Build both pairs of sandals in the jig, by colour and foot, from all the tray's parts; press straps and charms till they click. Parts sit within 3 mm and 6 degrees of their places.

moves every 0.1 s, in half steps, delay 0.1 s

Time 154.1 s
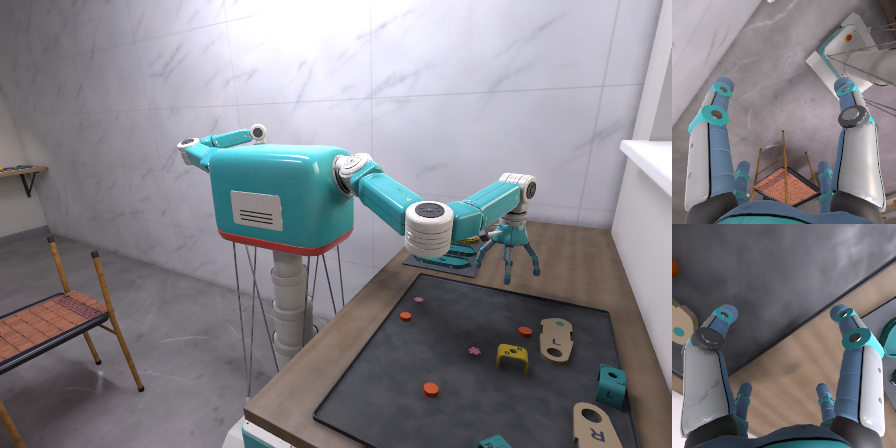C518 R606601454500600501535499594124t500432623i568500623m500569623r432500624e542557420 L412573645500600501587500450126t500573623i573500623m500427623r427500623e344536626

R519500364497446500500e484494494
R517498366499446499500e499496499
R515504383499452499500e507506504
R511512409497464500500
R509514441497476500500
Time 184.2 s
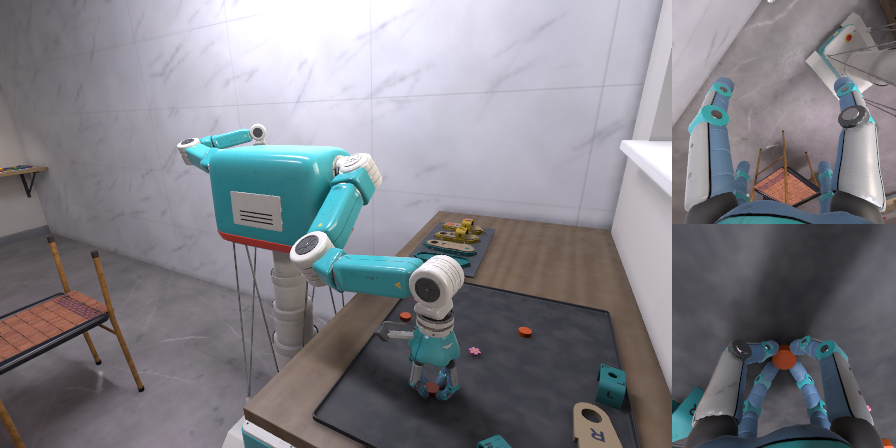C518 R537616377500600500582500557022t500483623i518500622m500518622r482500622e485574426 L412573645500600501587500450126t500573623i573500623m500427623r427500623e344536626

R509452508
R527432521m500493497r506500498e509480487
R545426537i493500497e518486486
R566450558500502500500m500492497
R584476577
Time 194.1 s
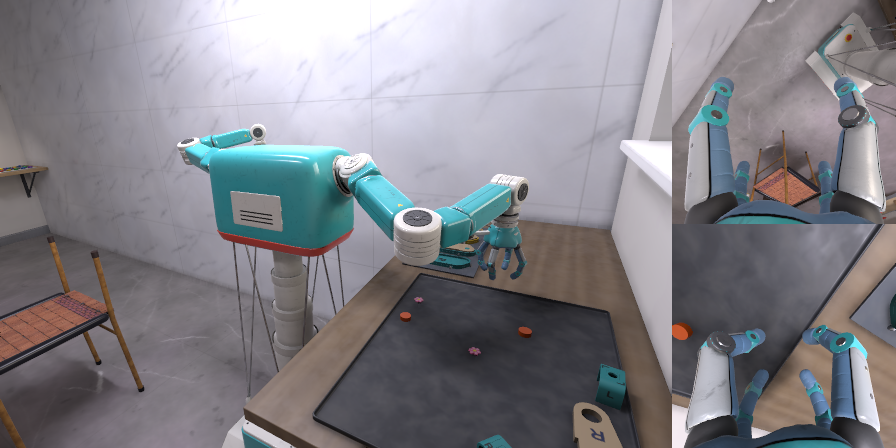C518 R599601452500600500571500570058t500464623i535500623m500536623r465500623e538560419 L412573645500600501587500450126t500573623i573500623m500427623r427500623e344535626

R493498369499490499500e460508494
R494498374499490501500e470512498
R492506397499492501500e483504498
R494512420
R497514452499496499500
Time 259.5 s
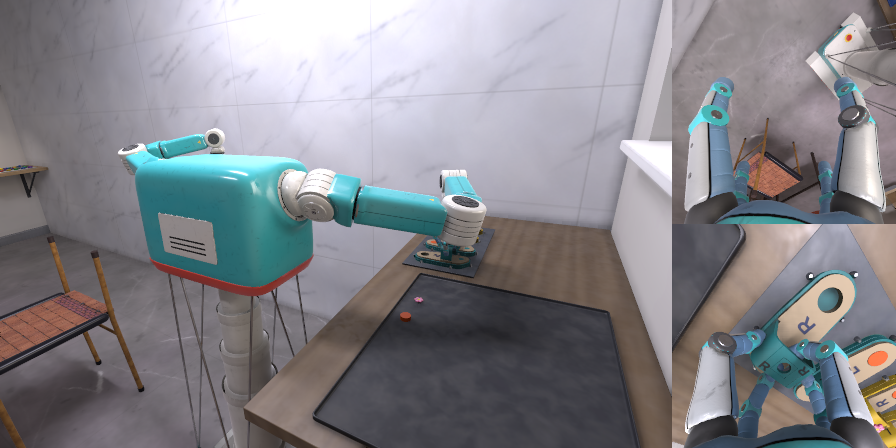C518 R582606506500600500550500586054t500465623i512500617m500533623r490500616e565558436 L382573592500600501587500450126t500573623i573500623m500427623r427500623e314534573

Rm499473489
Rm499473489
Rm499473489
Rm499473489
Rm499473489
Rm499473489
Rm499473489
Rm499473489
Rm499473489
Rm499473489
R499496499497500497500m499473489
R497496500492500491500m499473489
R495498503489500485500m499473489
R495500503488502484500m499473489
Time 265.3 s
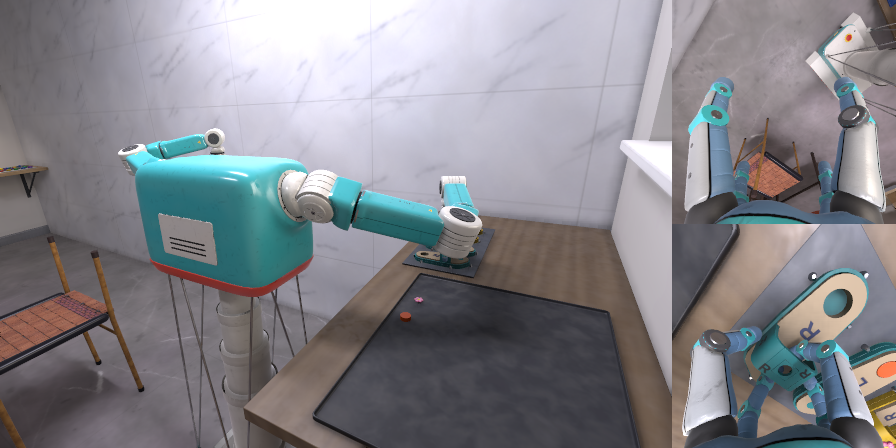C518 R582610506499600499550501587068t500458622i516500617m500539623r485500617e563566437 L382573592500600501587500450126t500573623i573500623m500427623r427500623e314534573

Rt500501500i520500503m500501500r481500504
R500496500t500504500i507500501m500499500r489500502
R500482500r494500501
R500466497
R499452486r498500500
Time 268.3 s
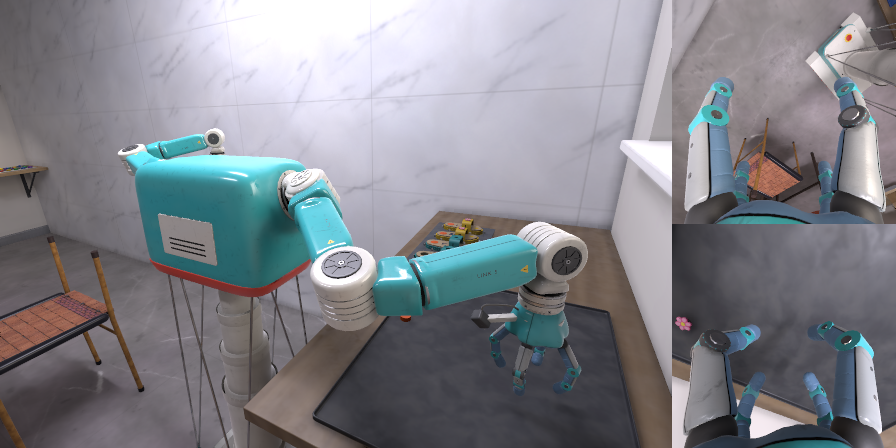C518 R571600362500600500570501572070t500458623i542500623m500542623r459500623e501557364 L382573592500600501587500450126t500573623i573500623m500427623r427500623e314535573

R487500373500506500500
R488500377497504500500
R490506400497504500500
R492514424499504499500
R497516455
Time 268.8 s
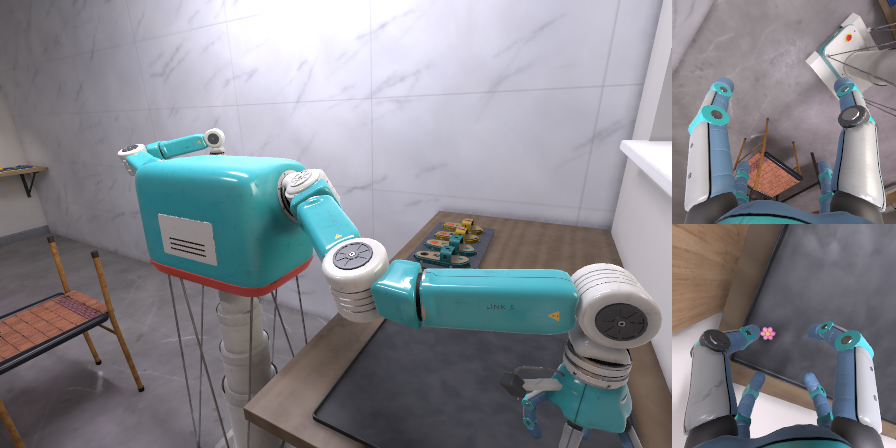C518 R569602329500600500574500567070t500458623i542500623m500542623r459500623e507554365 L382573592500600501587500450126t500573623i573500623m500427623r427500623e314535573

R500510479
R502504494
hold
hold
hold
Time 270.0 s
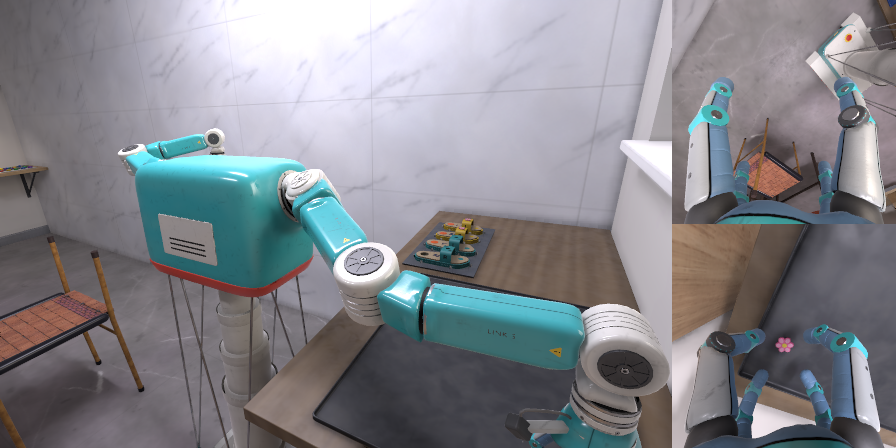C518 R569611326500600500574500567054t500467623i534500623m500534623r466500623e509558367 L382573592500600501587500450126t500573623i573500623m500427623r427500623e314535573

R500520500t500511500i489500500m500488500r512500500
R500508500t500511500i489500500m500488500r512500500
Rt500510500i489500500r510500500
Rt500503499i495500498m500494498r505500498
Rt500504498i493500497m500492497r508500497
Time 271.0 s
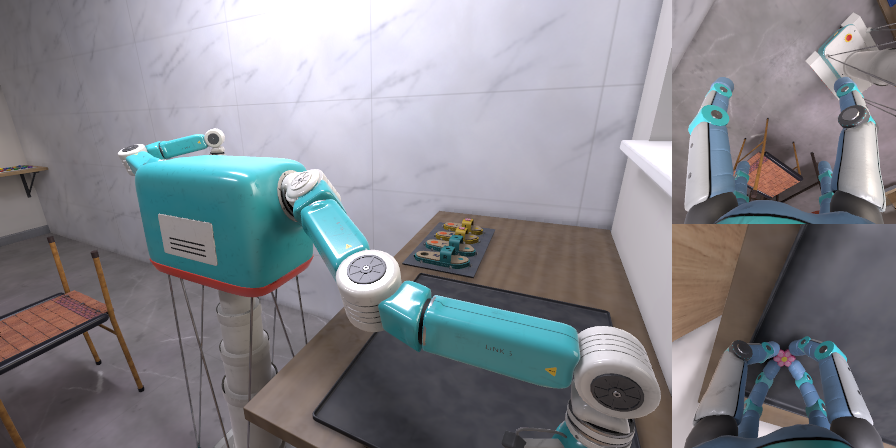C518 R569617326500600500574500567019t500484622i517500622m500516623r484500623e510560368 L382573592500600501587500450126t500573623i573500623m500427623r427500623e314535573

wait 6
R500474503
R501450511
R505432534
R509426559
R514446590
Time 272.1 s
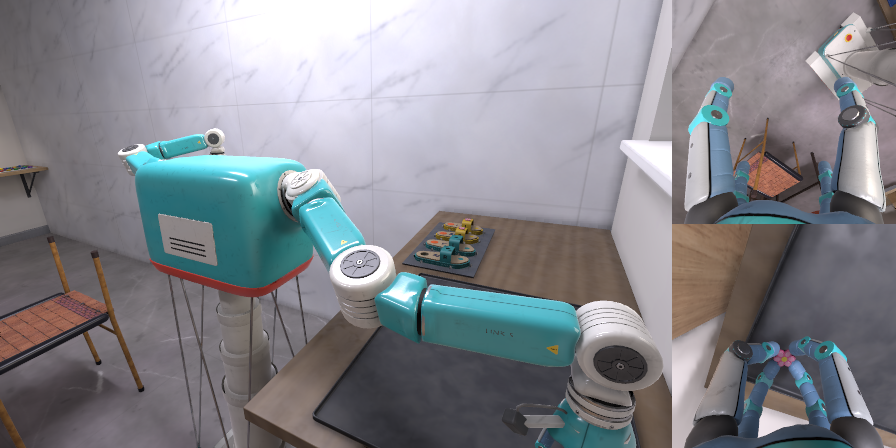C518 R569608330500600500574500567019t500484622i517500622m500516623r484500623e507557366 L382573592500600501587500450126t500573623i573500623m500427623r427500623e314535573

R520474614
R522492629
R522498635i495499499m500493497r506499497
R521500633i495499499r506499497
R522498635i495499498r506499497
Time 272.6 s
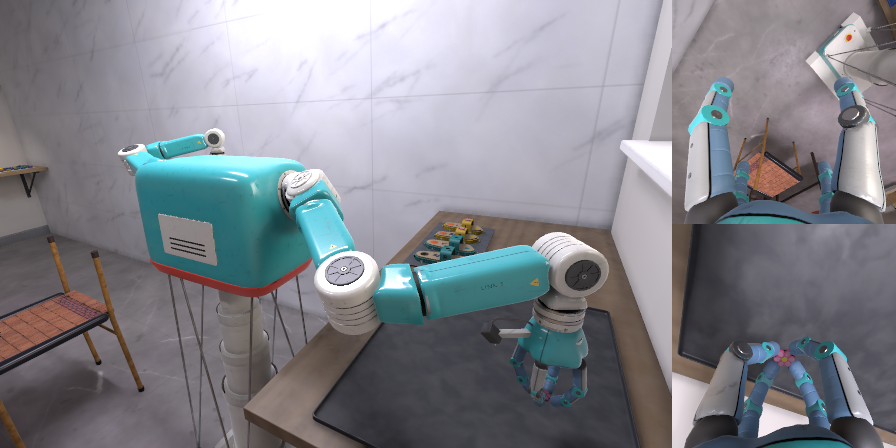C518 R573601360500600499574501567018t500484622i517500623m500516623r484500623e502560366 L382573592500600501587500450126t500573623i573500623m500427623r427500623e314535573

R522498635i494499498r506499498
R521498633503498500500i494499498r506499498
R522498635i494499498r506499498
R522498632i494499498r506499497e564490522
R522498632i494498497r506498497e569478524
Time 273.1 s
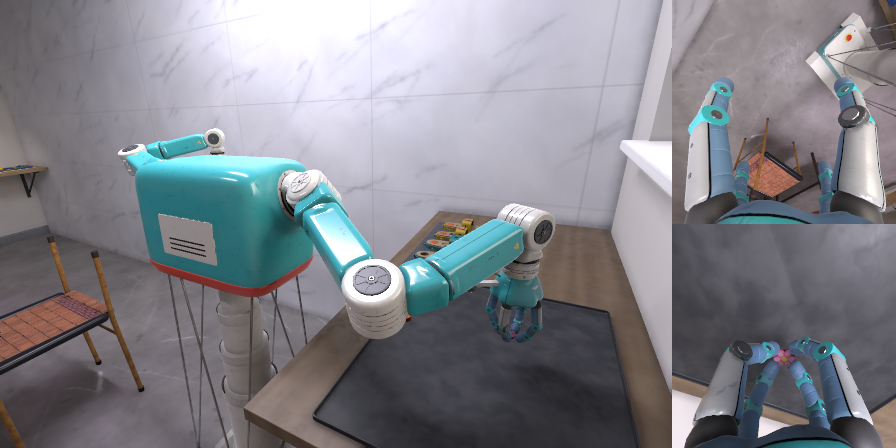C518 R578601400500600500573500568019t500484622i517500623m500516623r484500623e516565372 L382573592500600501587500450126t500573623i573500623m500427623r427500623e314535573

R521498633i494498497r506498497e575470529
R521498633i494498497r506498497e580470539
R521498633i495498497r506498497e585474551
R521498633i495498497r506498497e584476559
R521498630i495498498r506498497e584474569
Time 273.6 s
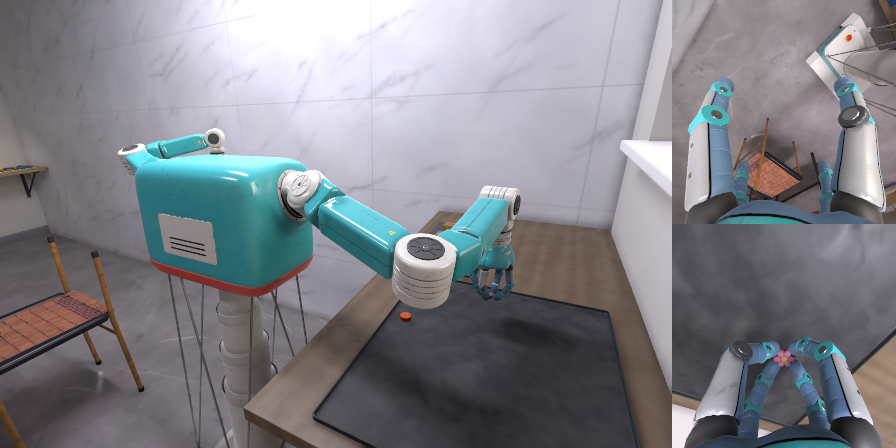C518 R583601436500600499573501568018t500484622i517500623m500516623r484500623e538557384 L382573592500600501587500450126t500573623i573500623m500427623r427500623e314535573

R519498624i495498498r506498497e577482576
R520496619503498500500i495498498r506498497e570484581
R518498612t500504498i494498498r506498498e563478583
R518498604i494498498r506498498e555484583
R516498600i494498498r506498498e548496585
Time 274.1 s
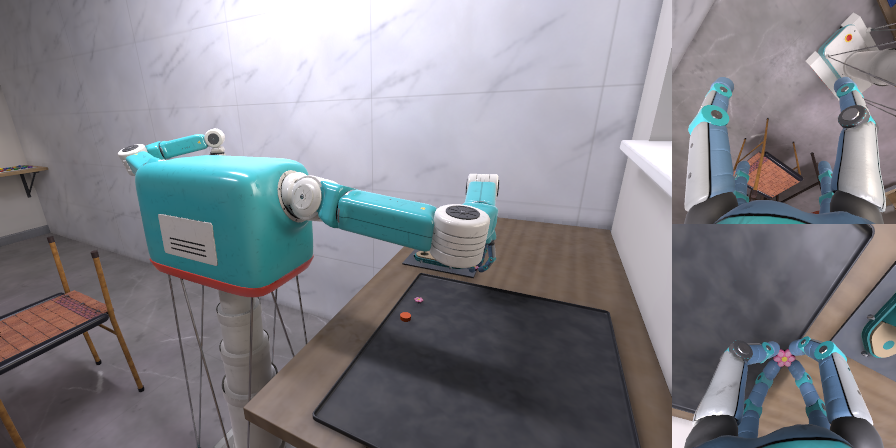C518 R587601469500600499573501569018t500484622i517500623m500516623r484500623e556551406 L382573592500600501587500450126t500573623i573500623m500427623r427500623e314535573

R516498600i494498498r506498498e541514587
R515498601i494498497r506498497
R515498610i494498497r506498497
R519498624i494498498r506498497
R519496629i495498498r506498497
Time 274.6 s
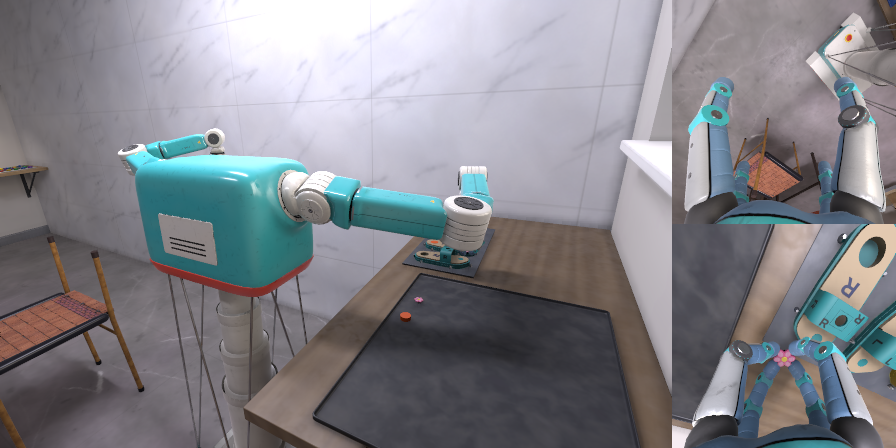C518 R591601497499600500573501569018t500484622i516500623m500516623r484500623e564559435 L382573592500600501587500450126t500573623i573500623m500427623r427500623e314534573

R519496629i495498498r506498498
R517496611i494498497r506498497
R514500587i494498497r506498497
R509504556501498499500i494498497r506498497
R503504530i494498498r506498498
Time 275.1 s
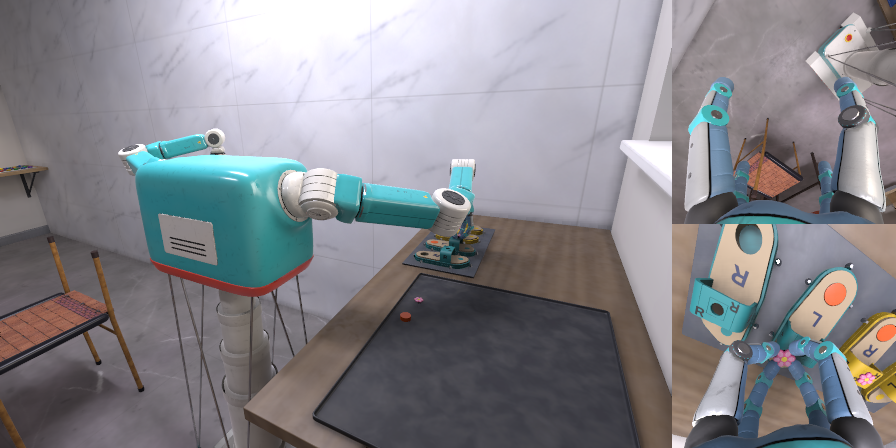C518 R594601525499600500572501569018t500484622i517500623m500516623r484500623e564561461 L382573592500600501587500450126t500573623i573500623m500427623r427500623e314534573

R502500510i495498498r506498498
Ri495498498r506498498
Ri494498498r506498498
Ri494498498m500494497r506498497
Ri494498498r506498497
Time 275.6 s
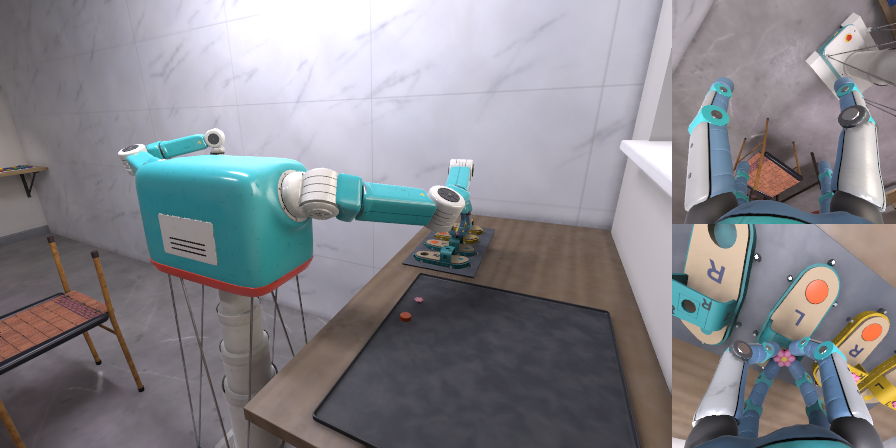C518 R595602529500600500572500570018t500484622i517500623m500516623r484500623e563560465 L382573592500600501587500450126t500573623i573500623m500427623r427500623e314535573

Ri494498497r506498497
Ri494498497r506498497
Ri494498498r506498498
Ri494498498r506498498
R499498499i494498498r506498498
Ri494498497r506497497
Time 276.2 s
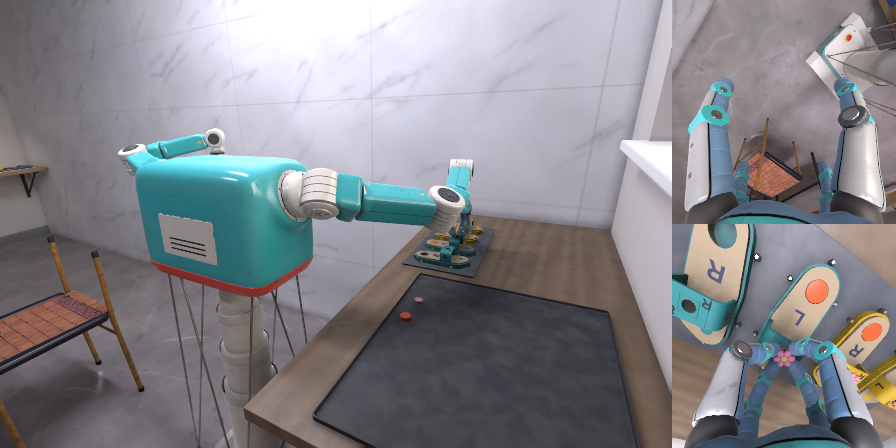C518 R595602529500600500572500570018t500484622i517500623m500516623r484500623e563561465 L382573592500600501587500450126t500573623i573500623m500427623r427500623e314535573

R497498497i494498497r506497497
R497500497i494498497r506497497
R500500497i494498498r506497498
R500500500t500504499i494498498r506497498
R500500500i494498498r506497498
R499500499i494498497r506497497
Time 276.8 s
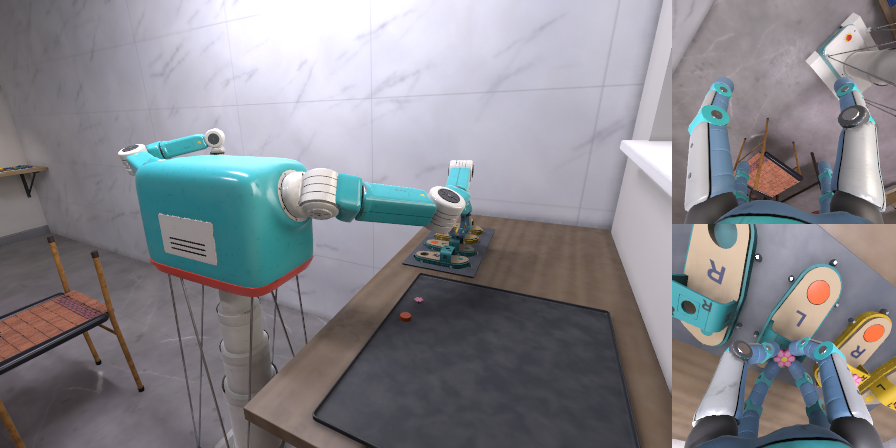C518 R595603529500600500572500570018t500484623i517500623m500516623r484500623e563561465 L382573592500600501587500450126t500573623i573500623m500427623r427500623e314535573

R499500499i494498497r506497497
Ri494498497r506497497
Ri494498498r506497498
Ri494498498r506497498
Ri494498498r506497498
Ri494498497r506497497
Ri494498497r506497497
Ri494498497r506497497
Ri494498498r506497498
Rt500502499i497499499m500497499r503499499
Rt500499500i499500500m500499500r501500500
R499494499t500498500i501500500m500502500r498500500
R500486497t500497500i503500500m500503500r497500500
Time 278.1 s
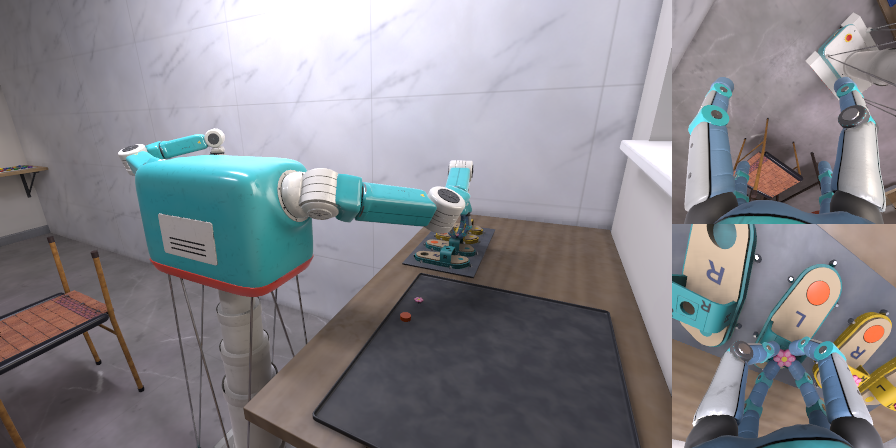C518 R595603529500600500572500570020t500483623i517500623m500517623r484500623e563561465 L382573592500600501587500450126t500573623i573500623m500427623r427500623e314535573

R501482499t500496500i504500500m500504500r496500500
R500482500i504500500m500504500r496500500
Rt500497500
R499494499
Rr498500500
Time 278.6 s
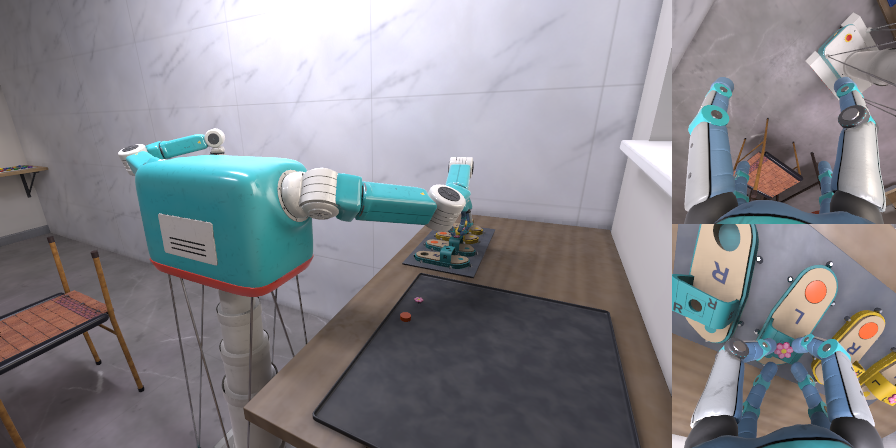C518 R595600529500600500572500570028t500479623i521500623m500521623r479500623e563560465 L382573592500600501587500450126t500573623i573500623m500427623r427500623e314535573

Rr499500500
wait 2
Rt500505500i495500500m500495500r505500500
R499498499
R497500500i495500500m500495500r505500500
Rt500505500i495500500m500495500r505500500
R499500499i495500500m500495500r505500500
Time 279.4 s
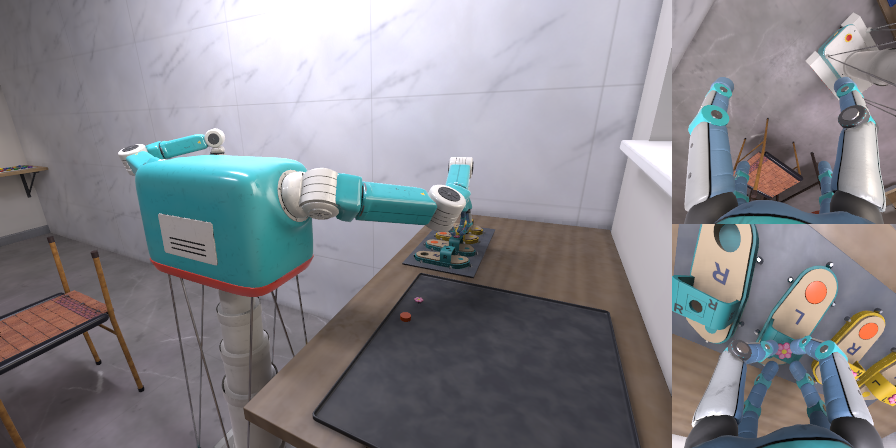C518 R594601529500600500572500570021t500483623i517500623m500517623r483500623e563560465 L382573592500600501587500450126t500573623i573500623m500427623r427500623e314535573

R500500497t500505500i495500500m500495500r505500500
R499500499t500505500i495500500m500494500r506500500
R500502500t500505500i495500500m500494500r506500500
R500506500t500505500i494500500m500494500r506500500
R499512499t500505500i494500499m500494499r506500499
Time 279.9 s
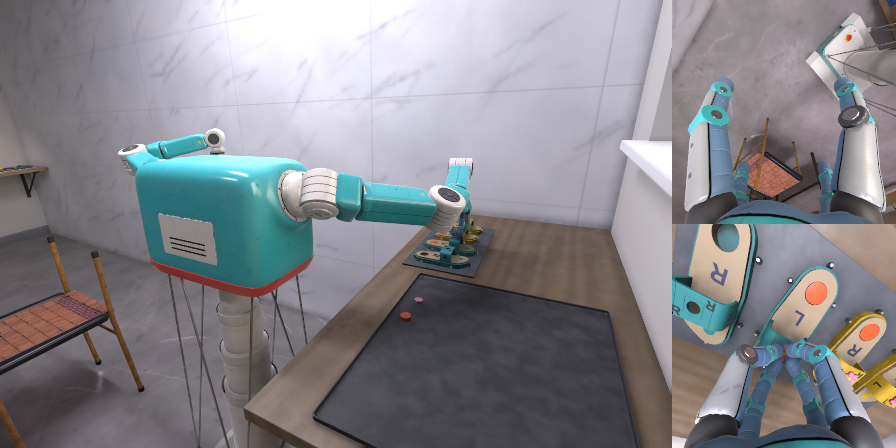C518 R594601529500600500572500570008t500490623i511500624m500511624r489500624e563560465 L382573592500600501587500450126t500573623i573500623m500427623r427500623e314535573

R499518499t500505500i494500499m500494499r506500499
R499526499t500505499i494500499r506500499
R499530499t500505497i492500496m500492496r509500496
R499532499t500511494i484500491m500484491r517500491
Rt500515490i477500485m500477485r524500485
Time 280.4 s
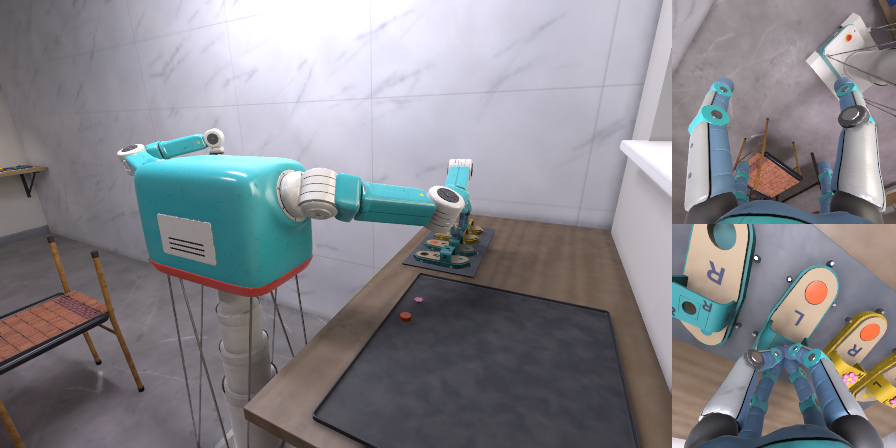C518 R595602529501600501572499569000t500494624i508500624m500507624r492500624e563561465 L382573592500600501587500450126t500573623i573500623m500427623r427500623e314534573

R499532499r523500486
Rm500479486r522500486
hold
R497530500t500513492i479500487m500480487
R497522500t500503496i490500493m500491493r510500493
R497512500t500484500i512500499m500513499r488500499
R499500499t500475500i527500500m500528500r473500500
R497486497499500501500i528500501m500529501r472500501
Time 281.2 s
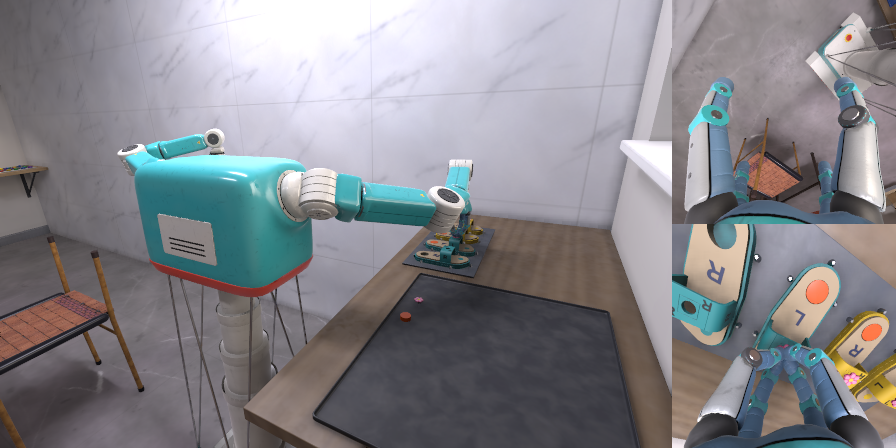C518 R595603529500600500572500570006t500490621i509500621m500509621r491500621e563561465 L382573592500600501587500450126t500573623i573500623m500427623r427500623e314535573

R497478497t500479501i525500501m500526501r475500501
R499480499t500490500i512500500m500512500r488500500
R500488500i504500500r496500500
hold
hold
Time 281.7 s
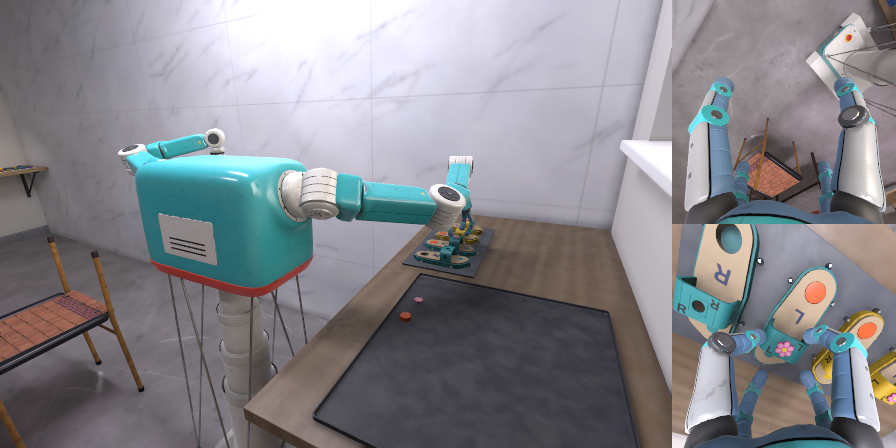C518 R595599529500600500572500570058t500464623i536500623m500536623r464500623e563559465 L382573592500600501587500450126t500573623i573500623m500427623r427500623e314535573

hold
L499496499
L499492499
R499500499e499494499 L499488499e501496501
Re499488499 L500482497e501492501
Re496486499 L500478497e501486501
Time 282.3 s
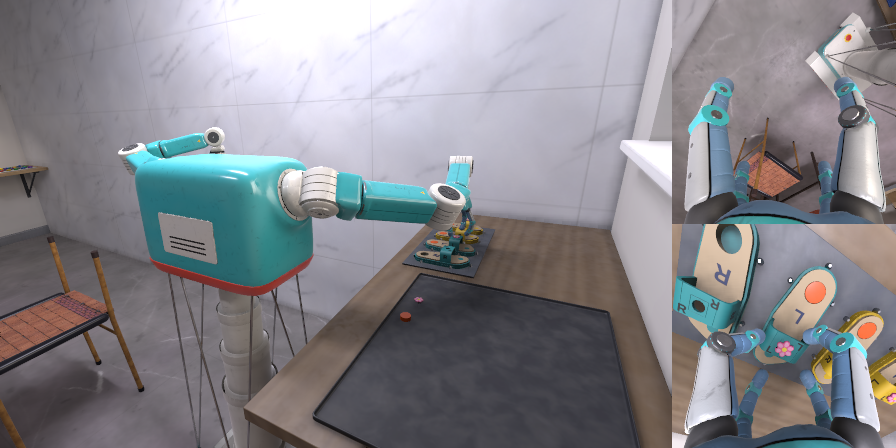C518 R594599529500600500572500570058t500464623i536500623m500536623r464500623e563558465 L382571592500600501587500450126t500573623i573500623m500427623r427500623e314533573

Re494488500 L499476499e500480500
Re494484500 L500470500e500474500
Re496482499 L500466500e500472500
Re494480500 L500462497e500470500
Re493478502 L500460497e500466500
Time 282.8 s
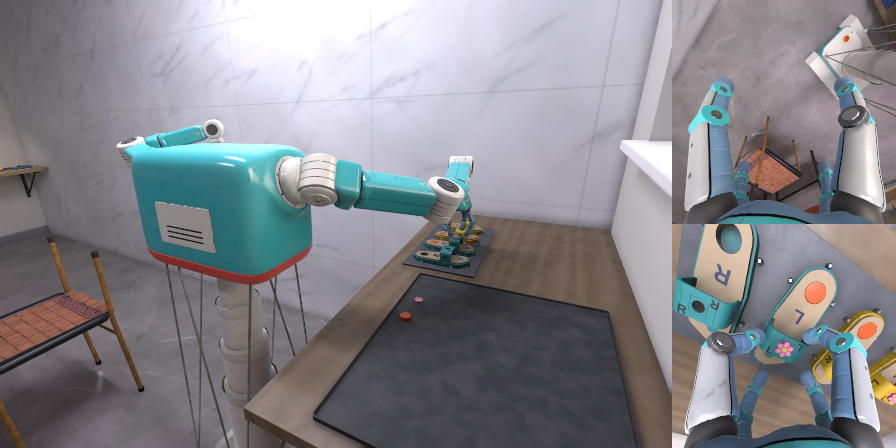C518 R594600529500600500572501569058t500464623i536500623m500536623r464500623e562555465 L382564592500600501587500450126t500573623i573500623m500427623r427500623e314528573

Re493476502 L499458499e500464500
R500500497e493476502 L499456499e500462500
Re492476503 L499454499e500462500
Re490474505 L499454499e500460500
Re490474505 L499454499e500458500
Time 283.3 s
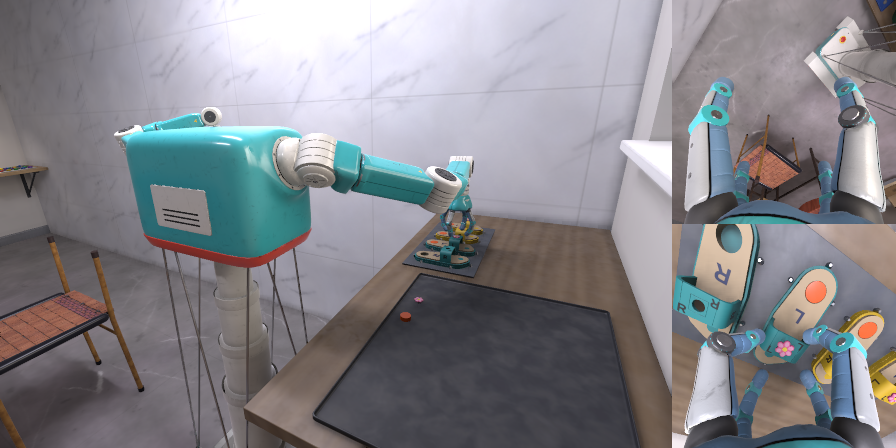C518 R594600529500600500572500570058t500464623i536500623m500536623r464500623e559546466 L382551592500600501587500450126t500573623i573500623m500427623r427500623e315516573

Re492474506 L501456499e500460500
Re492474506 L501458499e501462501
Re492474506 L499458499e500462500
Re491476508 L499460499e499464499
R499496499e491478508 L499464499e500468500
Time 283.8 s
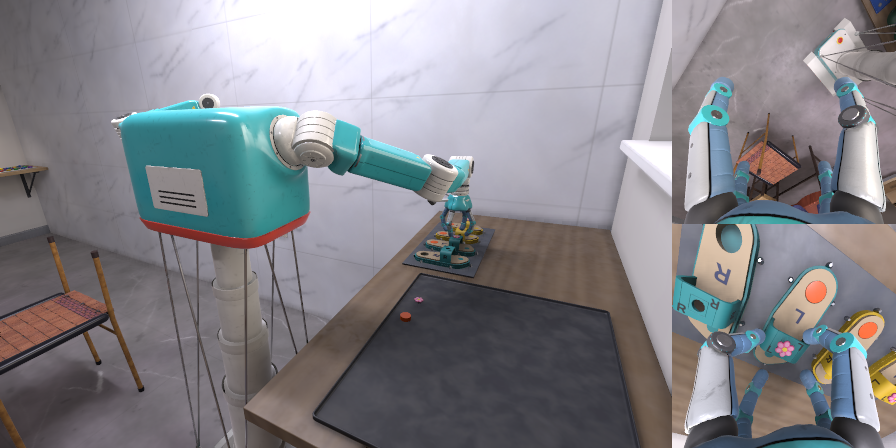C518 R594600529499600500572500569058t500464623i536500623m500536623r464500623e557541467 L382541592500600501587500450126t500573623i573500623m500427623r427500623e315507573

Re492480506 L499466499e500472500
Re493482507 L499470499e500474500
Re495484506 L500474500e500478500
Re496488504 L501480499e500484500
Re496492504 L500484497e500490500
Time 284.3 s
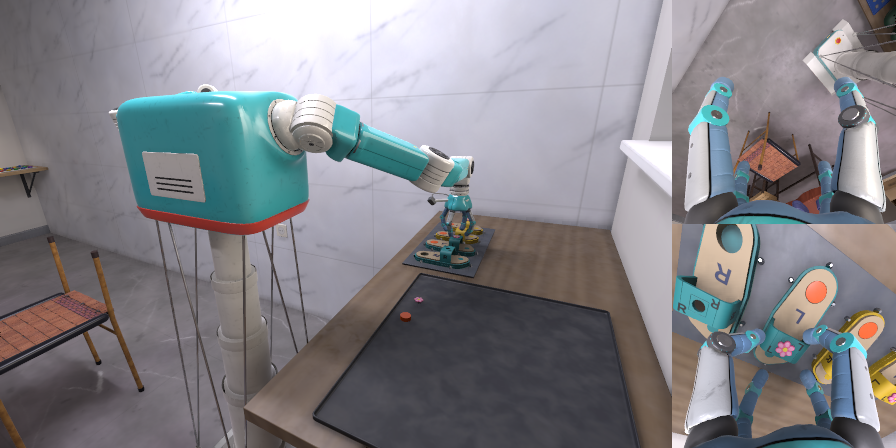C518 R594600529500600500572500569058t500464623i536500623m500536623r464500623e555535469 L382533592500600501587500450126t500573623i573500623m500427623r427500623e315499574

R499496499 L499490499e500494500
L499494499
hold
hold
R500494494
R499492486499502499500
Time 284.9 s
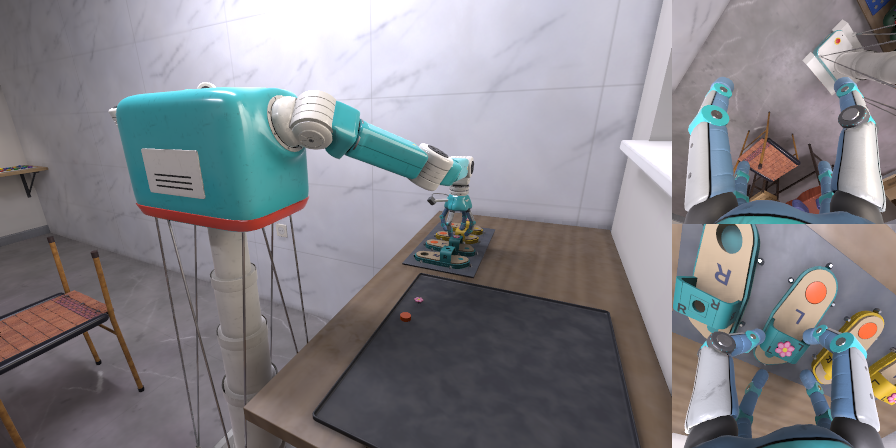C518 R594600529500600500572500569058t500464623i536500623m500536623r464500623e555534470 L382532592500600501587500450126t500573623i573500623m500427623r427500623e315498574

R496494465500508500500
R493494438500514500500
R487494406500522500500
R479496382501528499500
R471496370501530499500
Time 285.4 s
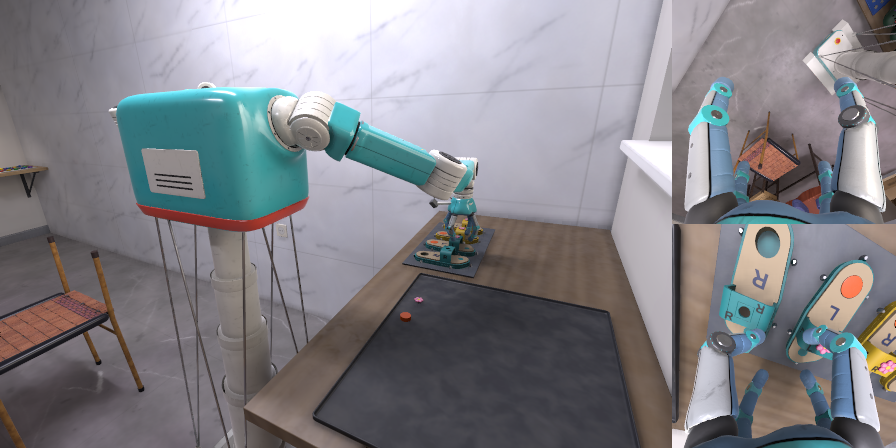C518 R592599510501600500582500557058t500464623i536500623m500536623r464500623e558536446 L382532592500600501587500450126t500573623i573500623m500427623r427500623e315498574

R462496368501530501500
R451496371501530501500
R444496373500532500500
R436498376499532501500
R428498383499530501500e462438389
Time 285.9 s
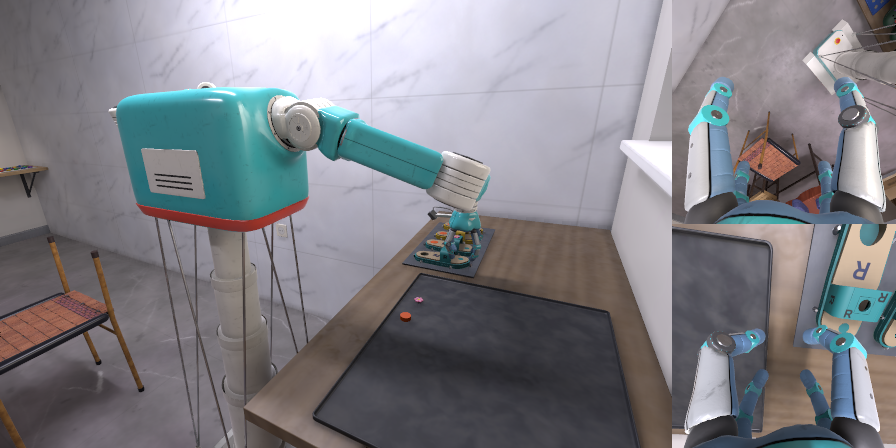C518 R580598475501600500595499531058t500464623i536500623m500536623r464500623e553528409 L382532592500600501587500450126t500573623i573500623m500427623r427500623e315498574

R421500390500530500500
R414500398500530500500
R405500402499530501500
R398500407499530501500
R390502416500530503500
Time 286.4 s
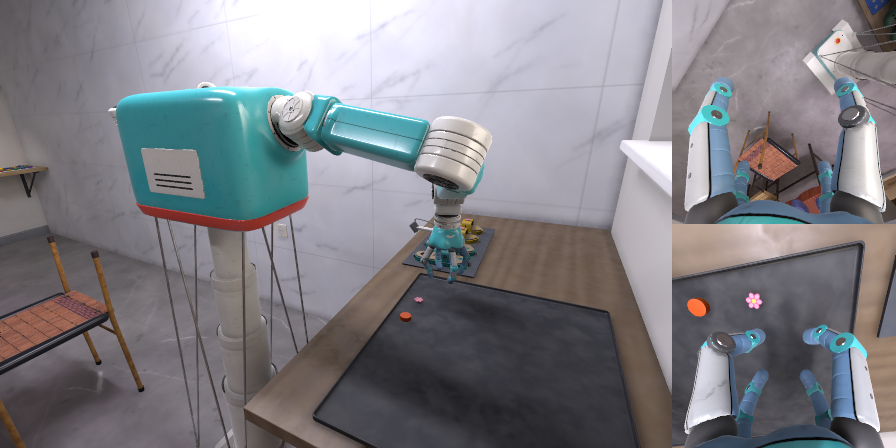C518 R557598447501600500600499503058t500464623i536500623m500536623r464500623e540513384 L382532592500600501587500450126t500573623i573500623m500427623r427500623e315498574

R389502426499530501500m500499500
R405510445500526500500
R427520465500518500500
R456520480499510501500
R480514490
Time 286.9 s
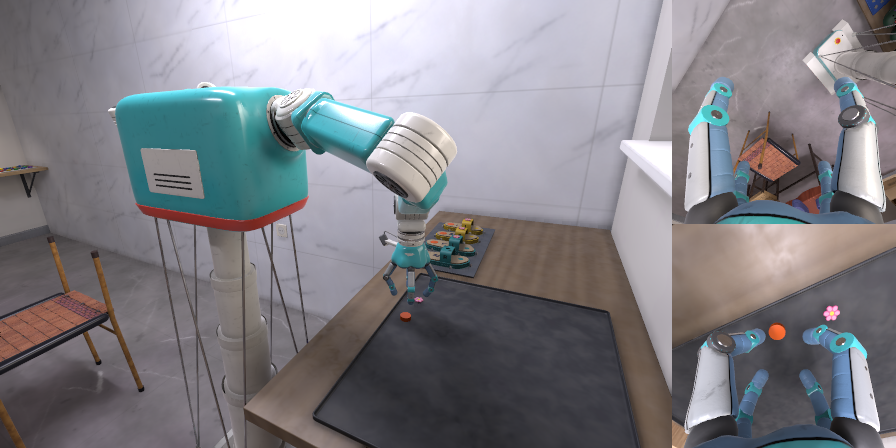C518 R536602434501600500599499484058t500464623i536500623m500536623r464500623e524513372 L382532592500600501587500450126t500573623i573500623m500427623r427500623e315498574

R493506496499502501500
hold
R500498500500500500500
hold
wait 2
R500520500t500503500i497500500m500497500r503500500
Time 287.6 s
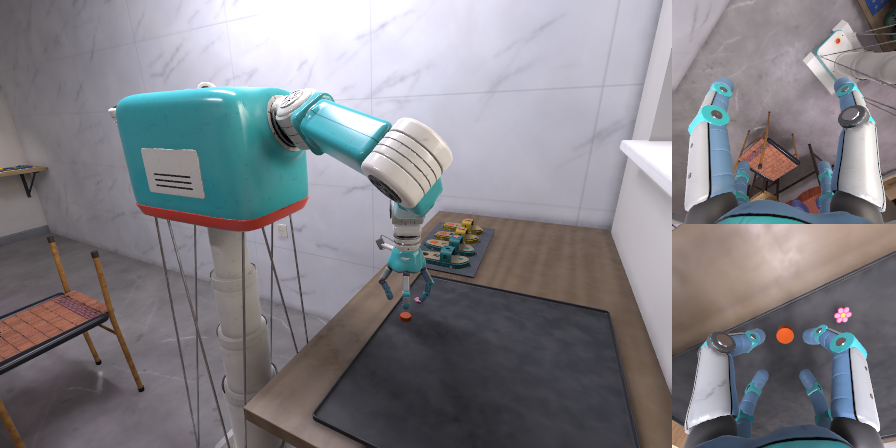C518 R535603433500600500598500482058t500464623i536500623m500535623r464500623e522514371 L382532592500600501587500450126t500573623i573500623m500427623r427500623e315498574

R500542503t500511500i489500500m500489500r512500500
R501550501t500512500i488500500m500488500
R500548500t500512500i488500500m500488500r512500500
R499536499500502500500t500511500i488500500m500488500r512500500
R500520500t500503499i495500498m500495498r505500498
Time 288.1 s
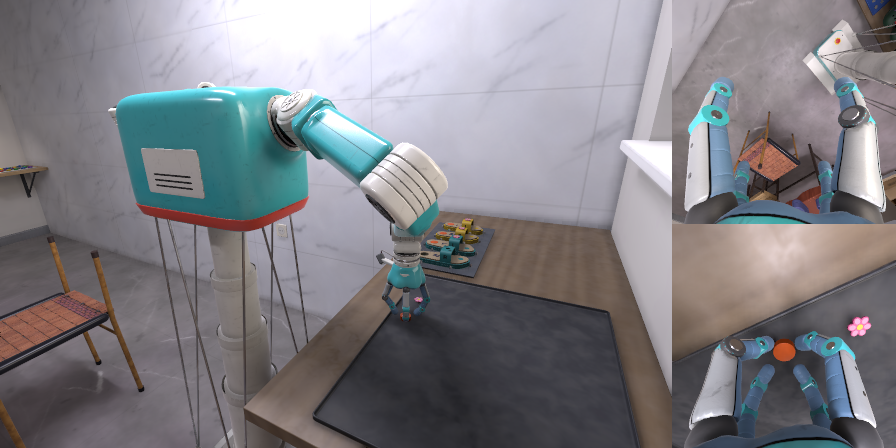C518 R535614434500600500598500482033t500477623i524500623m500524623r476500623e522522373 L382532592500600501587500450126t500573623i573500623m500427623r427500623e315498574

R500508500t500502500i497500500m500497500r503500500
Rt500501499i498500499m500498499r503500499
Rt500506499i493500498m500493498r507500498
Rt500506498i491500497m500492497r509500497
Ri492500497
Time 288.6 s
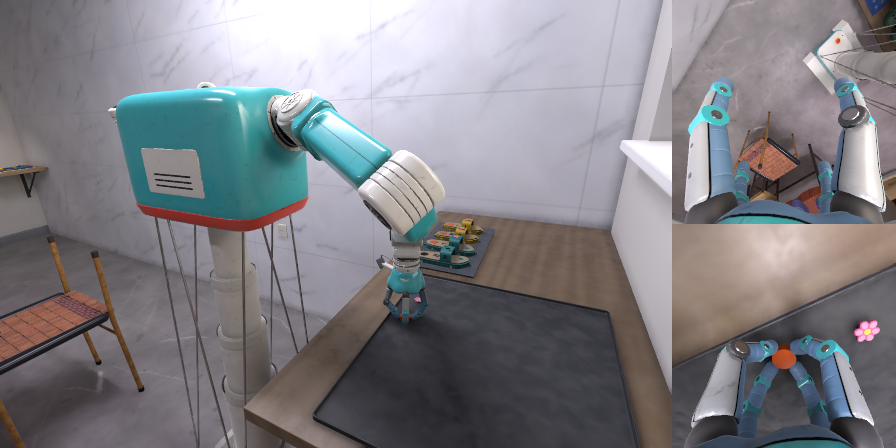C518 R535616434500600500598500481022t500482623i518500622m500518622r482500622e521525373 L382532592500600501587500450126t500573623i573500623m500427623r427500623e315498574

Rr507500497
hold
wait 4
R503474500
R509450505
R526430515500498500500
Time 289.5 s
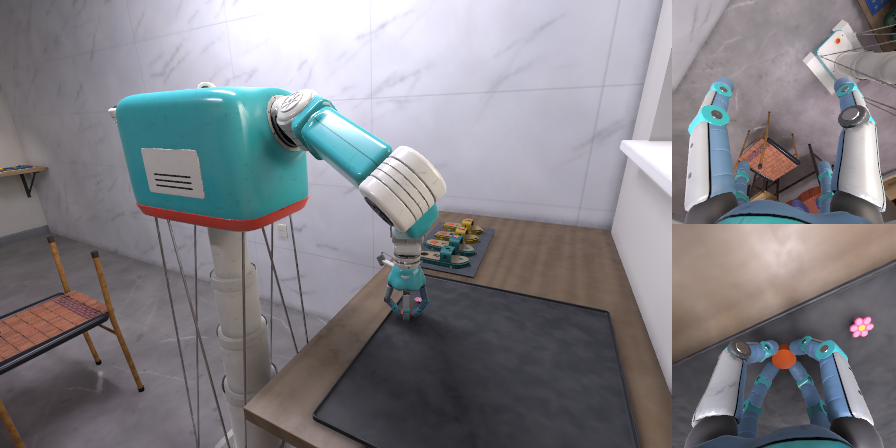C518 R536611434500600500598500481022t500482623i518500622m500518622r483500622e522521373 L382532592500600501587500450126t500573623i573500623m500427623r427500623e315498574

R548424527500496500500
R571442547500496500500
R583470566500494500500
R586488581500494500500
R581494593500494500500
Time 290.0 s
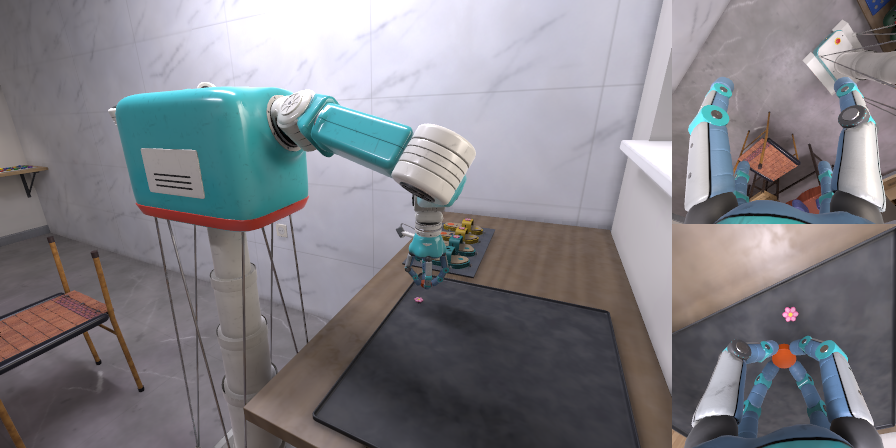C518 R554599449500600500599500486022t500482623i518500622m500518622r483500622e538518384 L382532592500600501587500450126t500573623i573500623m500427623r427500623e315498574

R570496602500494500500
R559496608501494499500
R545498615501494499500
R536498620501494499500
R525496623500494500500
